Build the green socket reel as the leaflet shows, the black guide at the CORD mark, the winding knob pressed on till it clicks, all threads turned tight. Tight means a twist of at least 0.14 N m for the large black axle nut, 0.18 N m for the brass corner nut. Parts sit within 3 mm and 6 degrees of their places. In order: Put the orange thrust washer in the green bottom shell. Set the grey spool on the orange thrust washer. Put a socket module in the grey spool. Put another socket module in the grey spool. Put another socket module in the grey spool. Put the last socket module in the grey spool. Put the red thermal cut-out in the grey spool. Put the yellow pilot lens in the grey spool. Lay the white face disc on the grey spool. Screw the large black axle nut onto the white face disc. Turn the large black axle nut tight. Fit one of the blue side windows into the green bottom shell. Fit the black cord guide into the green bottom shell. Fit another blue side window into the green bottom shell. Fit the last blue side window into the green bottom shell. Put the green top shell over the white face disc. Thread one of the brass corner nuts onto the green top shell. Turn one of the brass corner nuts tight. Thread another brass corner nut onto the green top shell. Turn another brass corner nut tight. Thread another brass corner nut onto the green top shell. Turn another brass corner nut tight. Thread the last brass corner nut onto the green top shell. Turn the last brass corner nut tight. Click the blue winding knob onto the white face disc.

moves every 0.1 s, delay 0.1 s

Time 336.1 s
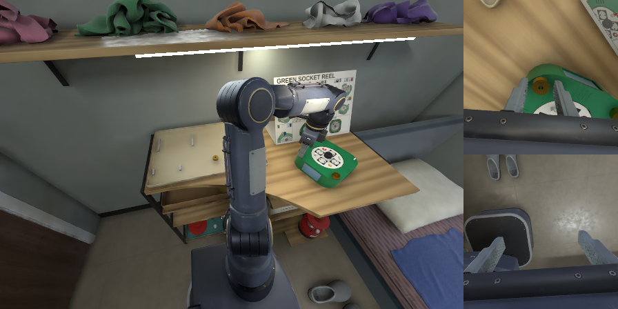C547 R605619161500600500520500402110e531537153 L573615358500600500546500589038e507539319 E578547

hold
hold
L500500499500501499462
hold
L499499500500500500500
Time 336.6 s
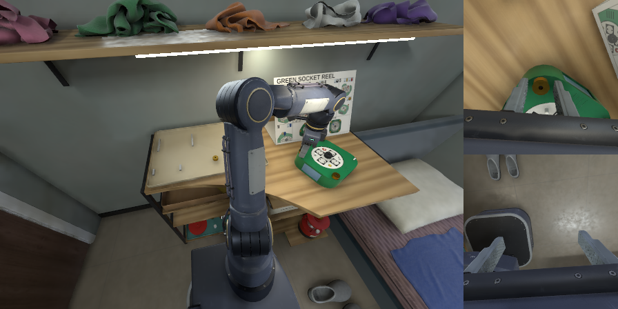C547 R605620161500600500520500402110e531537153 L573615358500600500541500591038e506540319 E578547

L499499500
hold
hold
L499500500500512500500
